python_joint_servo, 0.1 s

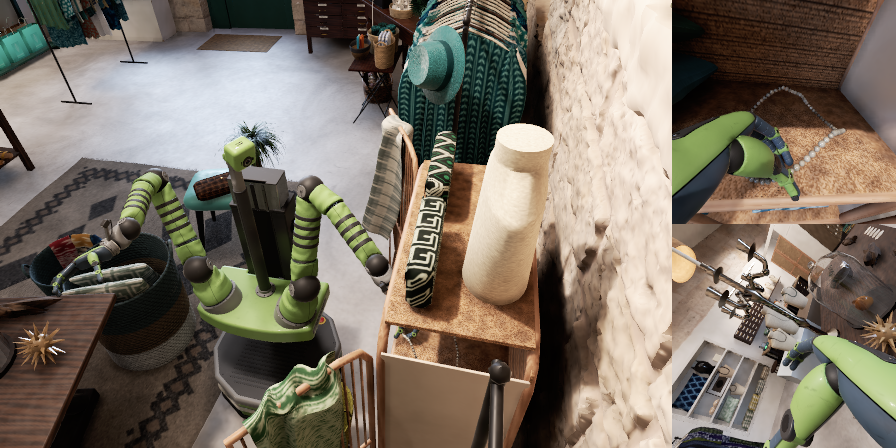R joints -22 -29 2 123 89 -37 -8, 505 -284 367, 91 42 -1, 41 -90 -17, 118, tips 15 -28 141, 23 110 144, 6 110 144. L joints 40 -34 -21 132 142 -20 -107, 230 650 31, 58 2 -81, 18 -98 11, 26, tips 15 -20 147, 23 -62 144, 6 -62 144. Torso joints 191. Camera 1180 779 1375, -71 -25 -66, -27 96 -7
right.servo_j([-0.381, -0.504, 0.034, 2.142, 1.548, -0.639, -0.142])
right.gripper.move(0.118)
right.move_thumb(0.015, -0.028, 0.141)
right.move_index(0.023, 0.110, 0.144)
right.move_middle(0.006, 0.110, 0.144)
left.servo_j([0.706, -0.585, -0.373, 2.304, 2.474, -0.347, -1.860])
left.gripper.move(0.026)
left.move_thumb(0.015, -0.020, 0.147)
left.move_index(0.023, -0.062, 0.144)
left.move_middle(0.006, -0.062, 0.144)
torso.move(0.191)

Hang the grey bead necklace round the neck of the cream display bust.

left.servo_j([0.707, -0.584, -0.373, 2.304, 2.472, -0.346, -1.857])
left.gripper.move(0.017)
left.move_thumb(0.015, -0.025, 0.147)
left.move_index(0.023, -0.057, 0.144)
left.move_middle(0.006, -0.056, 0.144)
